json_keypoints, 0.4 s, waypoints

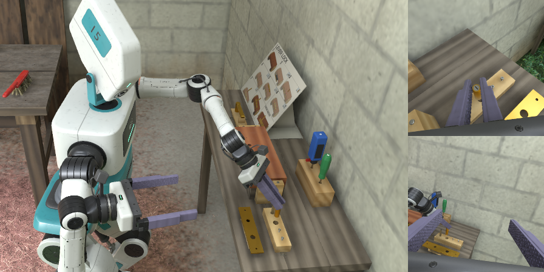R 352 -389 1181, 91 41 -7, 41 -91 6, 128. L 654 -120 935, 67 -27 -69, -38 -93 0, 16. Base. Camera 399 -1190 1944, -1 81 -58, 100 6 7
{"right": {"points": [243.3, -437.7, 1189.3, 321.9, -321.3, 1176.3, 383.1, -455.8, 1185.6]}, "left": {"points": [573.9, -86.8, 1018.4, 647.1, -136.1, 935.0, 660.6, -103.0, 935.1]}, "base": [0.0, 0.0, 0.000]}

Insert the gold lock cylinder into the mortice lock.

{"right": {"points": [243.2, -437.3, 1189.5, 321.7, -321.0, 1176.5, 382.9, -455.4, 1185.8]}, "left": {"points": [550.6, -7.5, 1076.9, 626.7, -49.7, 993.7, 634.3, -31.2, 993.7]}}
